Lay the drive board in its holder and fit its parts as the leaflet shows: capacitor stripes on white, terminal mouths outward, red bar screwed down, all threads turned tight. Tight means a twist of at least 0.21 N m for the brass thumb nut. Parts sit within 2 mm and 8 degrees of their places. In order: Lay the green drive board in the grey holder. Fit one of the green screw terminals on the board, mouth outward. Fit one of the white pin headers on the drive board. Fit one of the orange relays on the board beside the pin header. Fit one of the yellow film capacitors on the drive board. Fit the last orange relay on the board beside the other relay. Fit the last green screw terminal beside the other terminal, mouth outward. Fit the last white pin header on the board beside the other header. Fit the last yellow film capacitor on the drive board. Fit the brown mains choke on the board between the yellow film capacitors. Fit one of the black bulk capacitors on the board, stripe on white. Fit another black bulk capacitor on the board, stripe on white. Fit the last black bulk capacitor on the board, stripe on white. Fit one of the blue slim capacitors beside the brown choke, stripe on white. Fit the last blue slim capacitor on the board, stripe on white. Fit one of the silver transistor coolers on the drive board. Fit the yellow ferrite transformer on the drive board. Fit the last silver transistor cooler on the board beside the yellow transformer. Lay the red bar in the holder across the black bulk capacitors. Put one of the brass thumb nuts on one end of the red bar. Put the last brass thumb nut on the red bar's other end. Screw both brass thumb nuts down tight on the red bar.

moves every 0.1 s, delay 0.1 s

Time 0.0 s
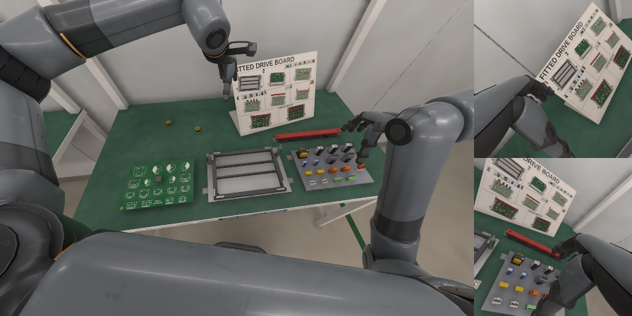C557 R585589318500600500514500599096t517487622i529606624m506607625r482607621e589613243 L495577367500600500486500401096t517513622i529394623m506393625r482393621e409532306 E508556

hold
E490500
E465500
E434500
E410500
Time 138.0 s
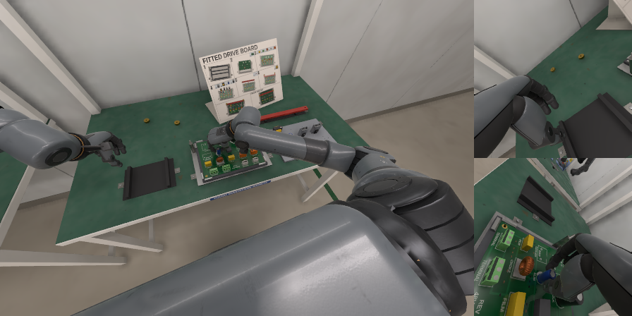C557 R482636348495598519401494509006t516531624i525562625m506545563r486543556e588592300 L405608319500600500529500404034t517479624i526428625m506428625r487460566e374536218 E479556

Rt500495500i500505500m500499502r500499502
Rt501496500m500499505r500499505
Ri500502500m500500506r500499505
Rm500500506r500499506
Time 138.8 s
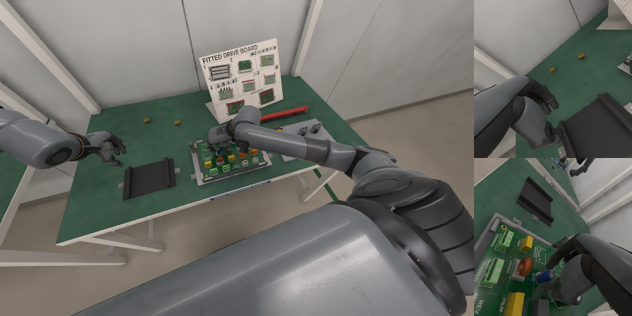C557 R482632348495598519401493509012t517526624i525566625m506544574r487540566e589590301 L405608319500600500529500404034t517479624i526428625m506428625r487460566e374536218 E479556

R518479504500519500500
R525487506500527500500
R530495508500534500500
R533500509500537500500
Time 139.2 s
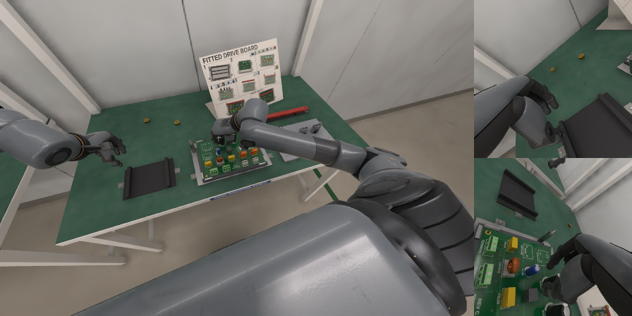C557 R491625351501598519409493540012t517526624i525566625m506543574r487540566e593592295 L405608319500600500529500404034t517479624i526428625m506428625r487460566e374536218 E479556

R533501509500537500500
R533501509500537500500
R533500509500537500500
R533501509500537500500
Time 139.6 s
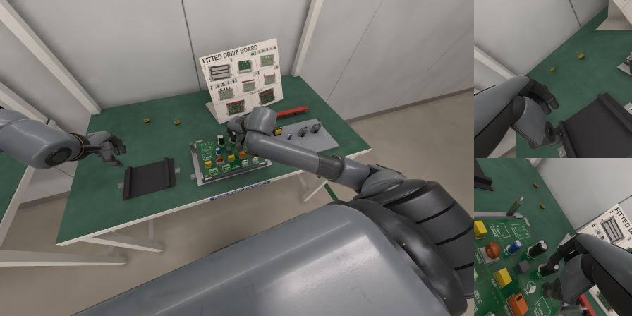C557 R506625354510598516445493583012t517526624i525566625m506543574r487540566e593599287 L405608319500600500529500404034t517479624i526428625m506428625r487460566e374536218 E479556

R534501510500537499500
R534501510499537499500
R533501510499537500500
R533501510500537500500
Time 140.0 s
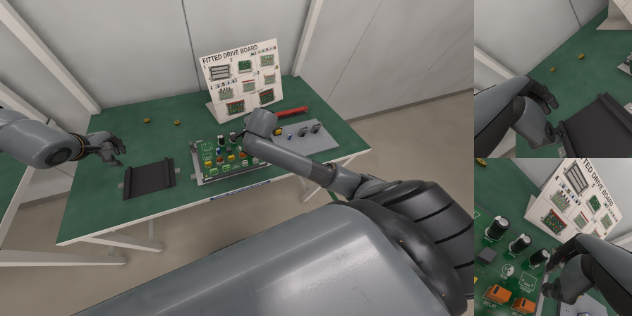C557 R521625358516598507498493600012t517526624i525566625m506543574r487540566e587605285 L404608319500600500529500404034t517479624i526428625m506428625r487460566e374536218 E479556

R534501509500537499500
R534500509499537499500e482506508
R531499510499535500500e478508507
R523499509500526500500e456523492
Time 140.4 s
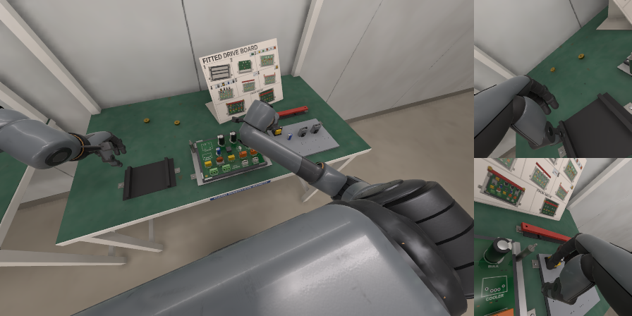C557 R536625362517599498552493585012t517526624i525566625m506543574r487540566e579609287 L405608319500600500529500404034t517479624i526428625m506428625r487460566e374536218 E479556

R516501504500517499500e450526485
R512503501499514498500e460516489
R512501502499513499500e467509494
R512501503499512499500e469506497
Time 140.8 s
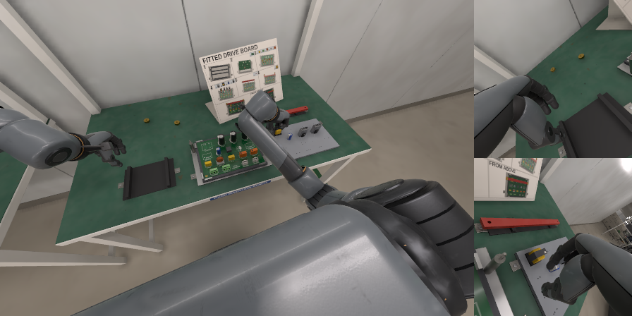C557 R544625364515599493573494568012t517526624i525566625m506543574r487540566e561617282 L405608319500600500529500404034t517479624i526428625m506428625r487460566e374536218 E479556

R514501505500515499500e467504500
R523500507500525500500e456499505
R531500509500533500500e450492513
R532502509500535500500e455485521
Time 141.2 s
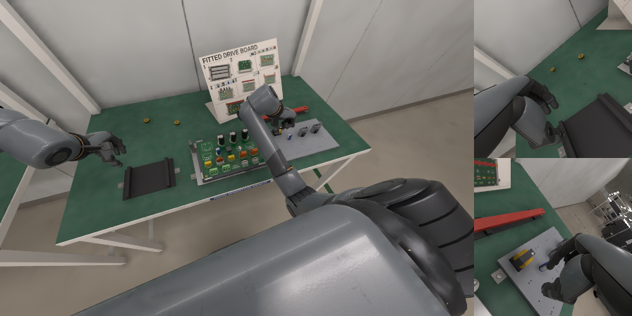C557 R552624366512599488591494541012t517526624i525566625m506543574r487540566e542616285 L405608319500600500530500404034t517479624i526428625m506428625r487460566e374536218 E479556

R529504508499531500500e467483523
R520507505499521499500e483487516
R510509503500511499500
R504505501
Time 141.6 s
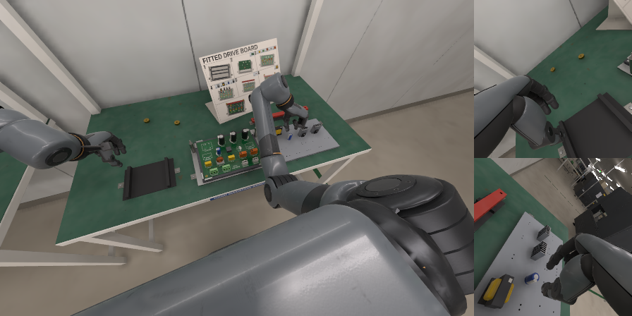C557 R563627368506598484600495503012t517526624i525566625m506543574r487540566e533611291 L405608319500600500529500404034t517479624i526428625m506428625r487460566e374536218 E479556

R501501500500501500500
R500500500
hold
R501502500
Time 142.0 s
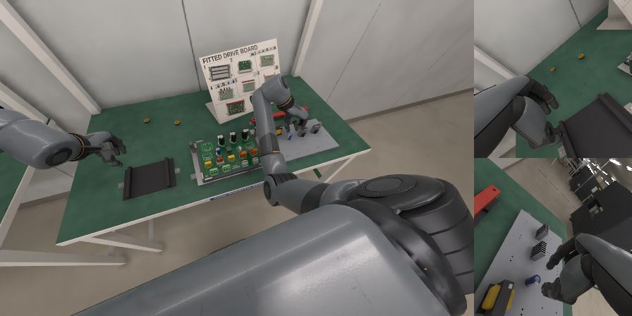C557 R563628369506598484600495501012t517526624i525566625m506543574r487540566e533611292 L405608319500600500529500404034t517479624i526428625m506428625r487460566e374536218 E479556

R500509501
R500515501
R500517500
R500516500
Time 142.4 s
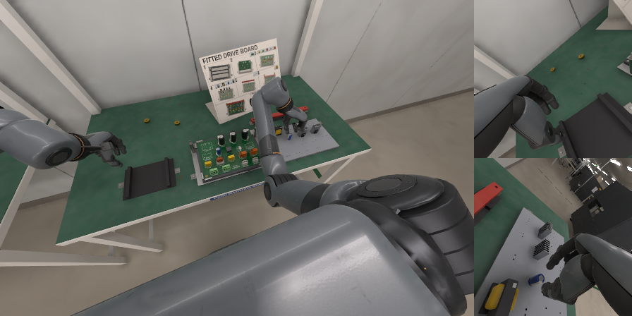C557 R564632369506598483600494501012t517526624i525566625m506543574r487540566e534611291 L405608319500600500529500404034t517479624i526428625m506428625r487460566e374536218 E479556

R499515500
R499512500
R500506500
hold
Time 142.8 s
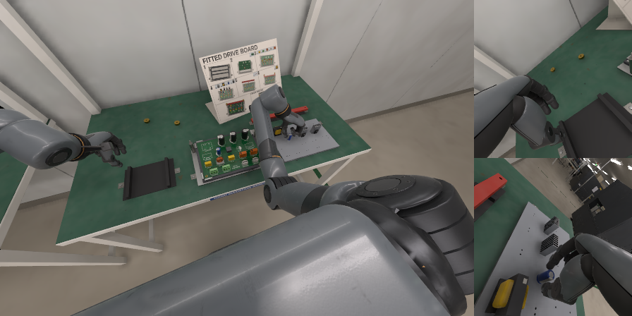C557 R563638369506598483600494501012t517526624i525566625m506543574r487540566e533612289 L405608319500600500529500404034t517479624i526428625m506428625r487460566e374536218 E479556

R500500500500500499500t500502500i500497500
Rt500505500i499493500
R500500500500500500500t500505500
Rt500505500i499494500
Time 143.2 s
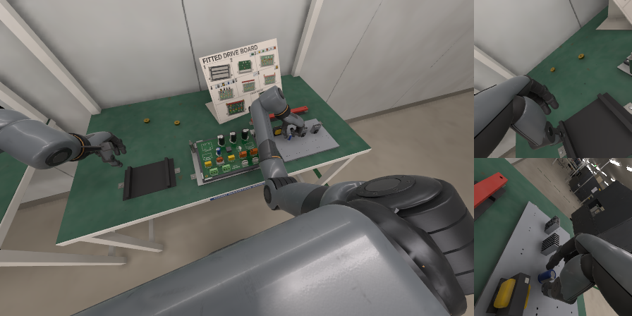C557 R563638369506598483600494501007t517529624i525562626m506543574r487540566e533612289 L405608319500600500529500404034t517479624i526428625m506428625r487460566e374536218 E479556

Rt500502500i500496499
Rt502513496i499485494m500500499r500500499
Rt503523491i498476488m500500497r500500497
Rt503522492i498479491
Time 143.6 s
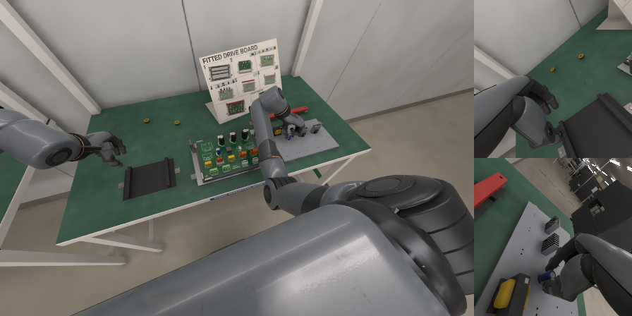C557 R563638369506598483600494501004t516531624i525559625m506543574r487540566e533612289 L405608319500600500529500404034t517479624i526428625m506428625r487460566e374536218 E479556

Rt504520493i498481492m500500497r500500497
Rt505520493i498480491m500500497r500500497
Rt506519493i499481491m500500497r500500497
R500499499t506517494i499482492m500500497r500500497
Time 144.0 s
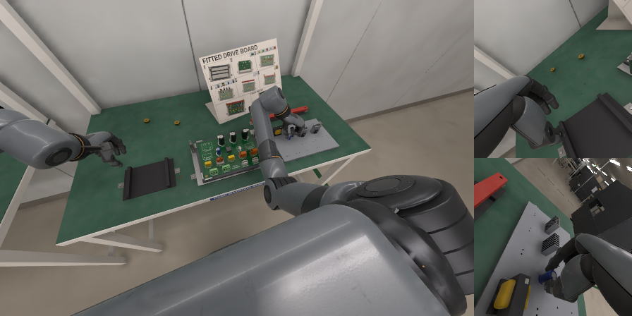C557 R563638369506598484600494501002t514532623i525558625m506544570r487540562e533612289 L405608319500600500529500404034t517479624i526428625m506428625r487460566e374536218 E479556

R499491499m500500497r500500497
R497479499t506519494i499481492m500500497
R491476498500490500500t505521493i498479491m500500497r500501498e504503497
R484482496500477500500t506521493e508511484
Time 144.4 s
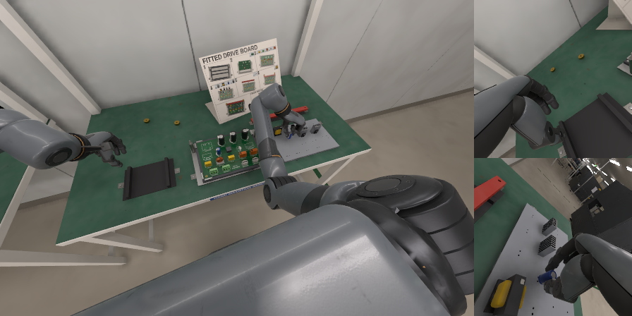C557 R562633369507598484600494503003t515532623i525558625m506544566r487540558e534612289 L405608319500600500529500404034t517479624i526428625m506428625r487460566e374536218 E479556

R479490494500468499500m500501498r500501499e512516474
R476495493500463499500t506520493i498480491r500501499e513516469
R474499492500461500500t506519494i498481492m500501499r500501499
R473500493500461500500e516512468
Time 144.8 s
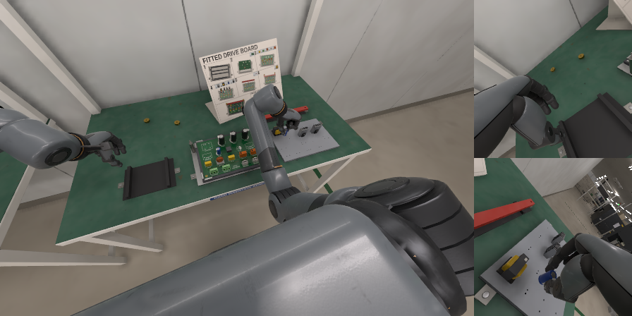C557 R553628366515598489586493551003t514532623i524558625m506545564r487542557e539619276 L405608319500600500529500404034t517479624i526428625m506428625r487460566e374536218 E479556

R474499493501462500500e535510476
R475499493501462500500t507518494i499483492r500501500e554505484
R474501492500461500500t507517495i499483493e557500489
R474501492499461500500e544497489
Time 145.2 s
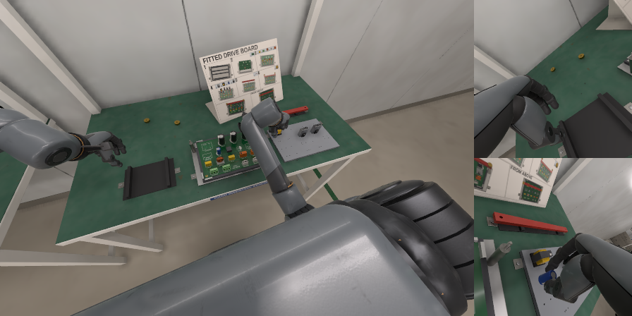C557 R541628364520598500542492590004t515532623i524558625m506545563r486543556e559621268 L405608319500600500529500404034t517479624i526428625m506428625r487460566e374536218 E479556

R473500493500461501500t506519494i499482492e530497488
R473499493500461501500e525496490
R474500493500462500500e525495494
R475500494500462500500
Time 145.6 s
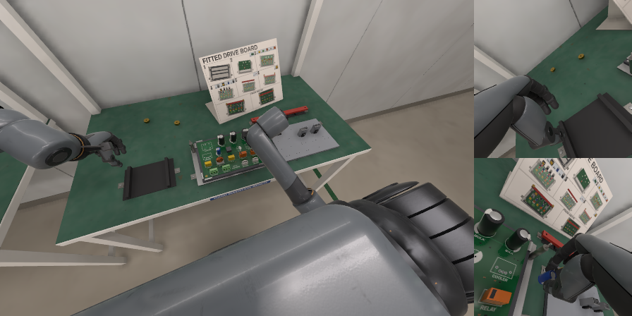C557 R529629361517598510483493598004t516531623i525558625m506545563r486543557e571619264 L405608319500600500529500404034t517479624i526428625m506428625r487460566e374536218 E479556

R475500494500461501500
R475500494500461501500
R475499494500461501500
R475498495500461501500
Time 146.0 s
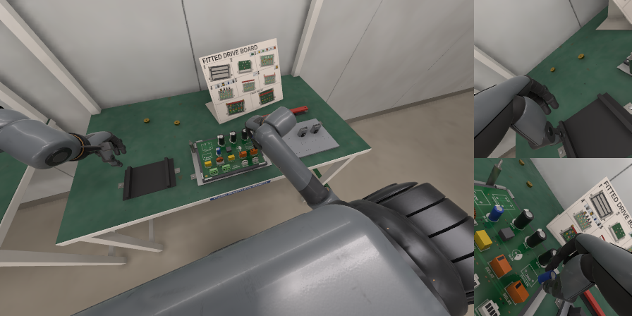C557 R516629358509598518431493572004t516531623i525558625m506545563r486543557e581615268 L405608319500600500529500404034t517479624i526428625m506428625r487460566e374536218 E479556

R476499495500462500500
R478501496500463500500
R483505498500472501500
R490510500500485501500
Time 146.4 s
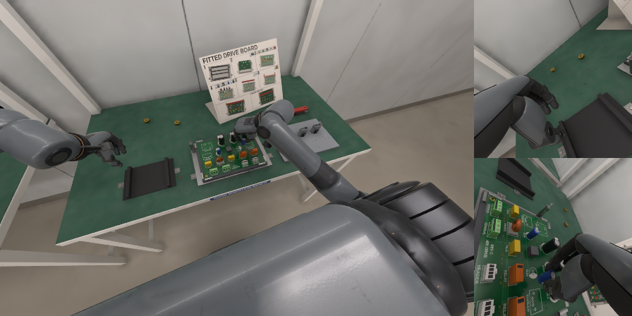C557 R506630355499598521403494523004t516531623i525558625m506545563r486543557e585609279 L404608319500600500529500404034t517479624i526428625m506428625r487460566e374536218 E479556

R496509500499494501500
R500504500
hold
hold
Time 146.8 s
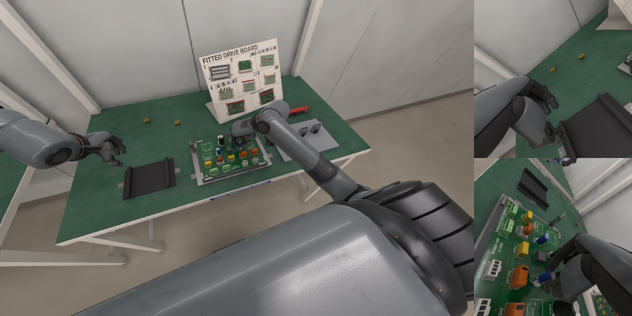C557 R504633355496598519401493514004t516531623i525558625m506545563r486543557e585609279 L405608319500600500529500404034t517479624i526428625m506428625r487460566e374536218 E479556

R499502500499501499500
R498503500498501498500
R498503500
R499503501
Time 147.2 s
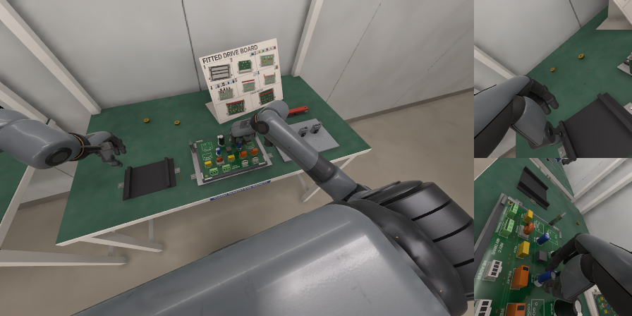C557 R503634355498598518401495515004t516531623i525558625m506545563r486543557e584609280 L405608319500600500529500404034t517479624i526428625m506428625r487460566e374536218 E479556

R499502501
R499502501
R500502501
R500502500
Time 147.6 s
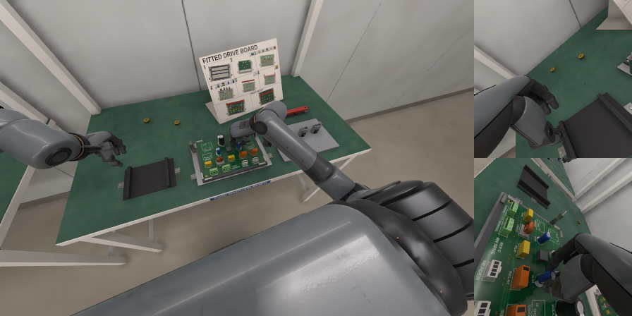C557 R503635355498598518401495516004t516531623i525558625m506545563r486543557e584609280 L405608319500600500529500404034t517479624i526428625m506428625r487460566e374536218 E479556

hold
hold
hold
R500502500500498500500e498501500
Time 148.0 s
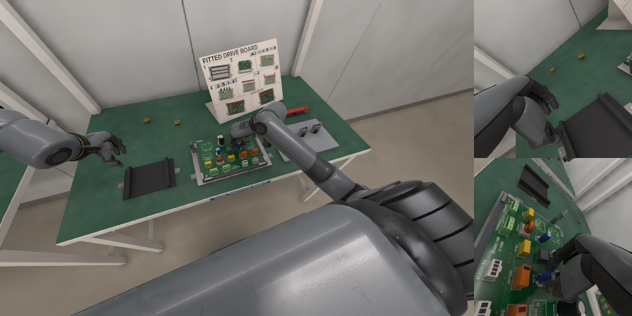C557 R503635355498598518401495516004t516531623i525558625m506545563r486543557e584609280 L405608319500600500529500404034t517479624i526428625m506428625r487460566e374536218 E479556

R500503500500496500500t505515496i499486495e498501501
R500502500500497500500t502505499i500495499
Rt500499500i500501500
Rt500499500i500501500
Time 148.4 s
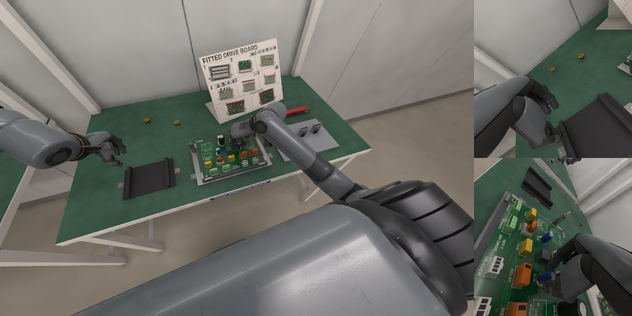C557 R503636355497598518401495512006t516530623i525560625m506545563r486543557e584609280 L405608319500600500529500404034t517479624i526428625m506428625r487460566e374536218 E479556

Rt500498500i500501500
Rt500498500i500502500
Rt500495500i500506500m500500502r500499502
Rt501496500i501506499m500499506r500499505
Rt501499500m500498507r500499505
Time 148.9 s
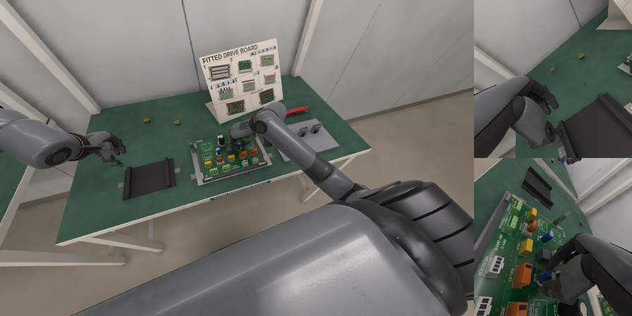C557 R503636355497598517401495512013t516525624i525565625m506544566r487542559e584609280 L405608319500600500529500404034t517479624i526428625m506428625r487460566e374536218 E479556

Ri500501500m500499507r500499505
R500498500m500500505r500499505
R501488500m500501504r500499504
R503477501500499500500t500497500i500503500r500499503
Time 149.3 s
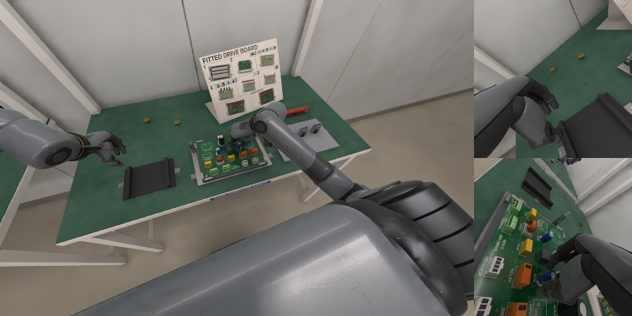C557 R503634355497598518401495512012t517526623i525566625m506543573r487541565e584609281 L405608319500600500529500404034t517479624i526428625m506428625r487460566e374536218 E479556

R513473504t500493500i501508500
R526474507499498500500t500493500
R539483510499496499500
R547494513500496499500i500501500
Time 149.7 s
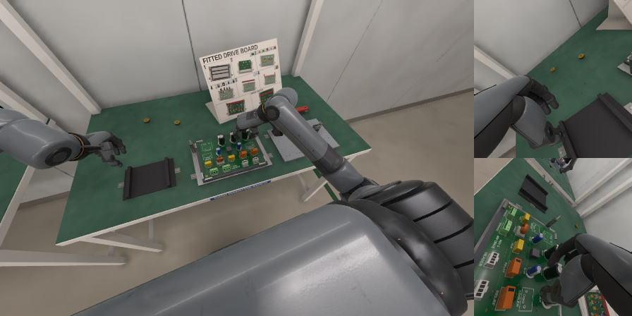C557 R514624358497598517400496508023t517519624i526574625m506544575r487540567e589604283 L405608319500600500529500404034t517479624i526428625m506428625r487460566e374536218 E479556

R550500515500496500500e515491494
R551500515500495500500e512492496
R551501515500495499500
R550500515500496499500
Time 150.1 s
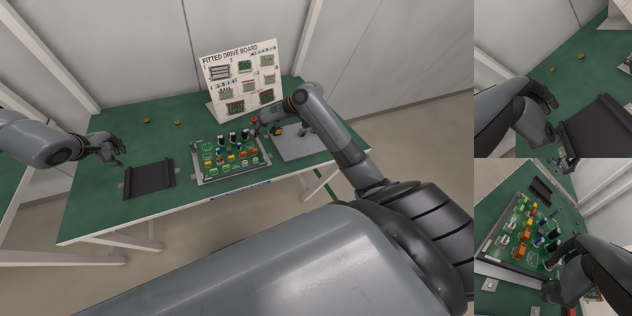C557 R536624364496598517400496501024t517519623i526574625m506544575r487540567e596600281 L405608319500600500529500404034t517479624i526428625m506428625r487460566e374536218 E479556

R550500515500496499500
R551500515500496499500
R551500515500496499500
R550500515500496499500
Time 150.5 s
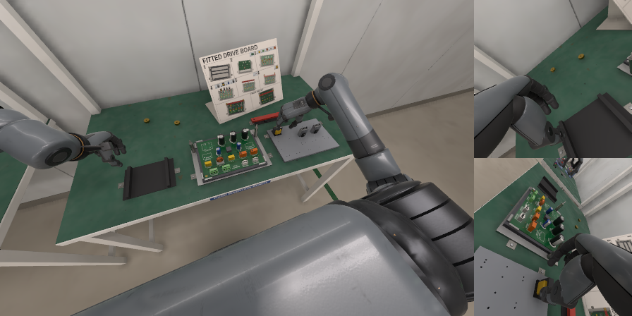C557 R559624371495598517400496495024t517519623i526574625m506544575r487540567e600595283 L404608319500600500529500404034t517479624i526428625m506428625r487460566e374536218 E479556

R549500514500496498500
R546501513500496498500
R534505510500497499500
R520509506
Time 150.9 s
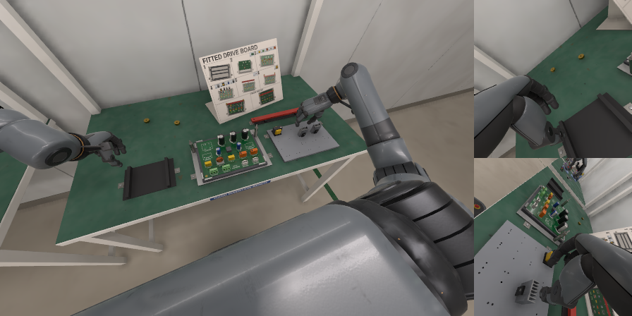C557 R578625376495598517401497489024t517519623i526574625m506544575r487540567e601589288 L404608319500600500529500404034t517479624i526428625m506428625r487460566e374536218 E479556

R508507503
hold
hold
R500500499
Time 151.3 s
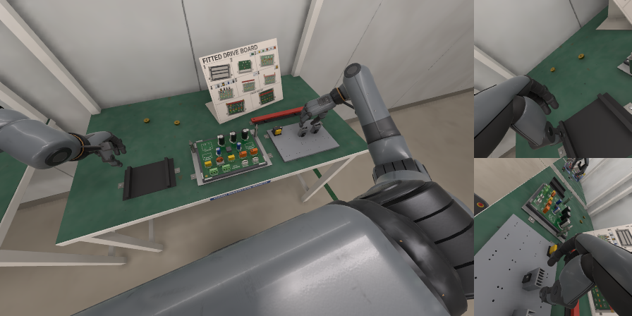C557 R580626377496598517401498489024t517519623i526574625m506544575r487540567e601589288 L405608319500600500529500404034t517479624i526428625m506428625r487460566e374536218 E479556

hold
R500503500
R499508500
R499513499
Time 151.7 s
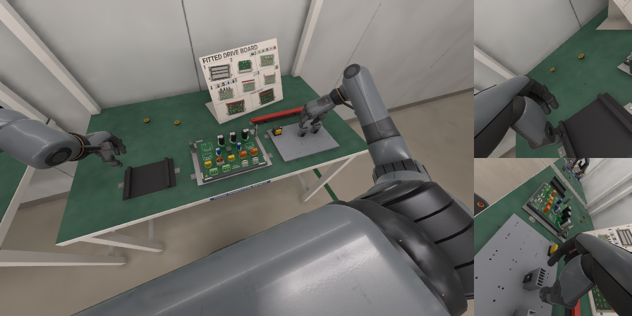C557 R580628377496598517401498489024t517519623i526574625m506544575r487540567e601589288 L404608319500600500529500404034t517479624i526428625m506428625r487460566e374536218 E479556

R500514499
R500513499499499500500
R500512500
R500508500500500500500
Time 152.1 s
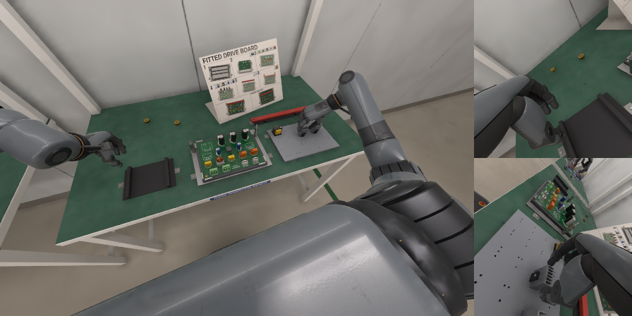C557 R580634376496599516401498488024t517519623i526574625m506544575r487540567e600591288 L405608319500600500529500404034t517479624i526428625m506428625r487460566e374536218 E479556

R500503500
hold
R500500500t500503500i500497500
Rt500505500i499495500
Rt500505500i499495500
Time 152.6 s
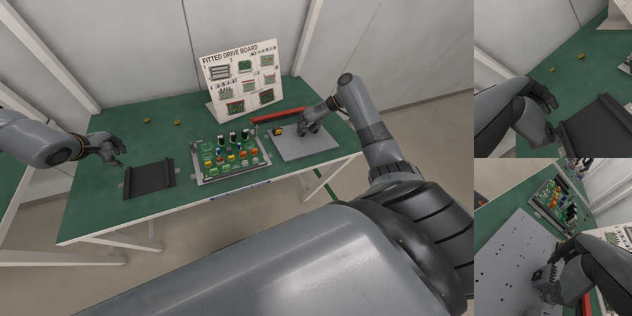C557 R580635376496599516401498488022t517520623i526572625m506544575r487540567e599591288 L405608319500600500529500404034t517479624i526428625m506428625r487460566e374536218 E479556

Rt500504500i500498500
Rt501505499i500493498
Rt502517495i499481494m500500498r500500498
Rt503529491i498471489m500500497r500500497
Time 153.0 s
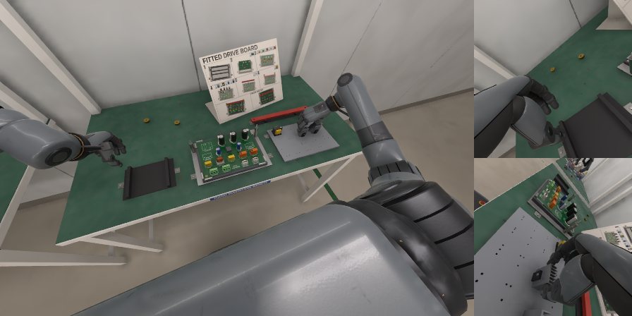C557 R580635376496599516401498488017t517523623i526569625m506544574r487540567e599591288 L405608319500600500529500404034t517479624i526428625m506428625r487460566e374536218 E479556

Rt503532489i497469487m500500497
Ri497468487m500500497r500500497
Rt506531489i497469487m500500497r500500497
Rt507529490i498471488m500500497r500500497
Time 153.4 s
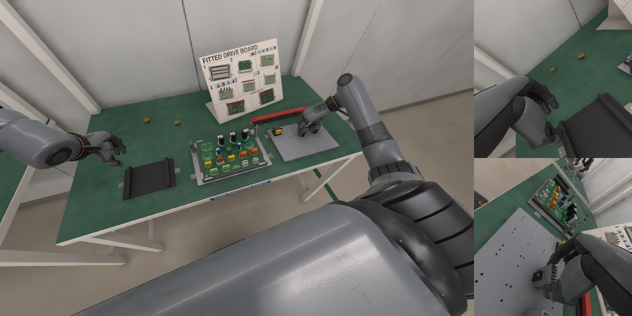C557 R580635376496599516401498488015t514525623i525568624m506544570r487540563e599591288 L405608319500600500529500404034t517479624i526428625m506428625r487460566e374536218 E479556

Rt507526492i498473490m500500497r500500497
Rt506523493i498476492m500500497
R500498500t505520494i498479493m500500497r500501497
R499489500t505518495i498480494m500500497
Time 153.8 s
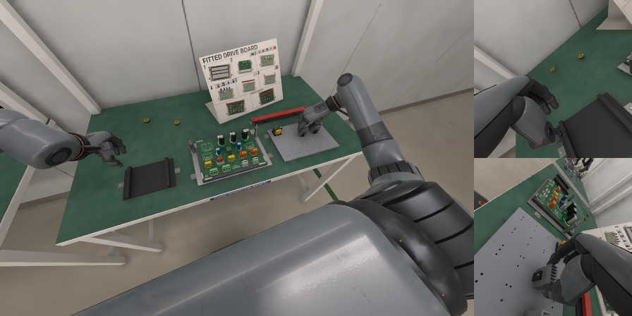C557 R580635376496599516401498488015t515525623i526569625m506544567r487540559e599591288 L405608319500600500529500404034t517479624i526428625m506428625r487460566e374536218 E479556

R495480498t505517496i499481495
R482478494i499482495m500501498r500501499
R468482490t504517496
R457490488501501500500t504516496i499483495r500501499
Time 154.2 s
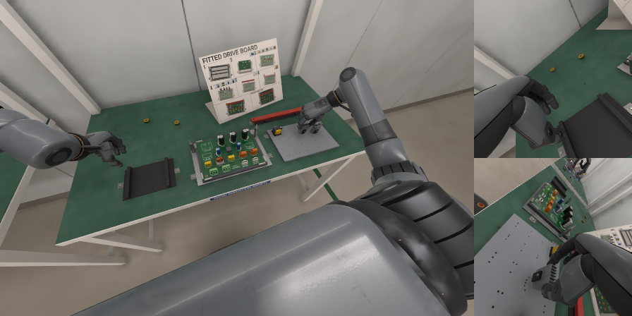C557 R574627375496599516401498488016t516524623i525569625m506545564r487542557e600591286 L404608319500600500529500404034t517479624i526428625m506428625r487460566e374536218 E479556

R452497487i499484495
R451499487
R451500487t503517496i498482495
R452500487500501501500t503519495i498481494
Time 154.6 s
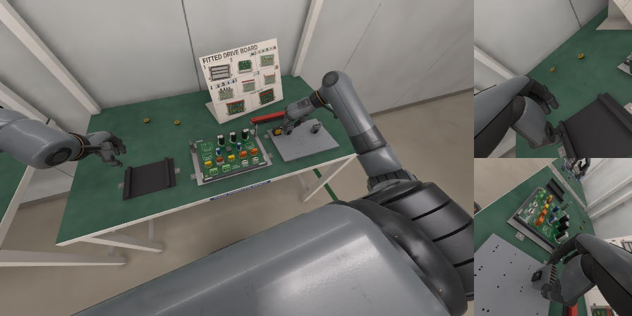C557 R554625370497598517401499489017t516524623i525569625m506545563r486542556e598596284 L405608319500600500529500404034t517479624i526428625m506428625r487460566e374536218 E479556

R452499487
R451499486t504519495
R451500486501500500500
R453501487
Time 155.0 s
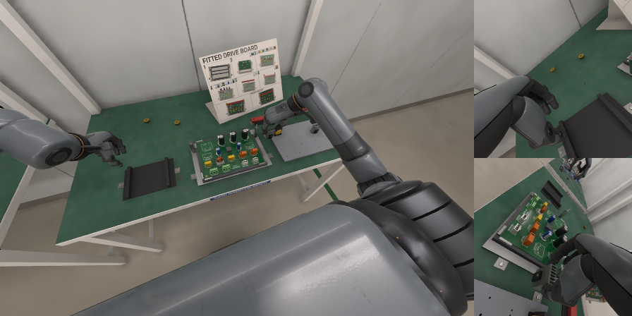C557 R532626364496598517400498490016t516524623i525569625m506545563r486542556e593600285 L405608319500600500529500404034t517479624i526428625m506428625r487460566e374536218 E479556

R459502489501501501500
R472507492
R487512496
R496509499
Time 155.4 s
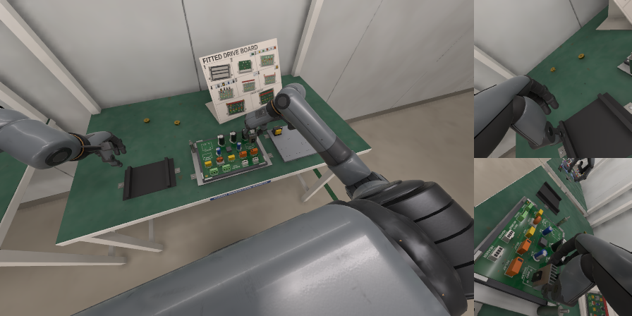C557 R517628360496598518400498491016t516524623i525569625m506545563r486542556e590603285 L405608319500600500529500404034t517479624i526428625m506428625r487460566e374536218 E479556

hold
hold
R500500499
hold
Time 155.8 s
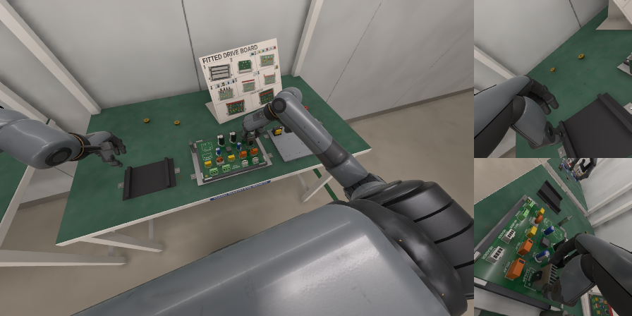C557 R516630360496598519400498491016t516524623i525569625m506545563r486542556e589603285 L405608319500600500529500404034t517479624i526428625m506428625r487460566e374536218 E479556

R500502499499499500500
R499503500498499500500
R498503500
R498503500499500500500
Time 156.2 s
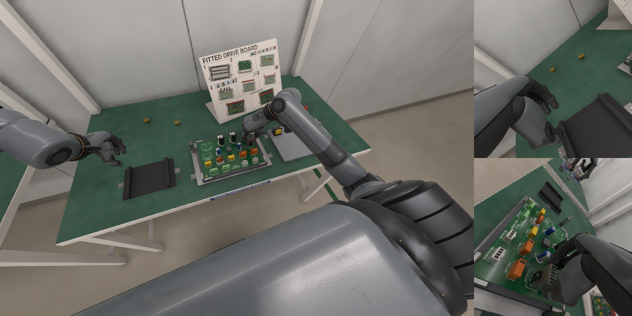C557 R515631359496598517401497490016t516524623i525569625m506545563r486542556e589603286 L404608319500600500529500404034t517479624i526428625m506428625r487460566e374536218 E479556

R499502501
R499502501
R500502500t505518496i498482494
R500502500
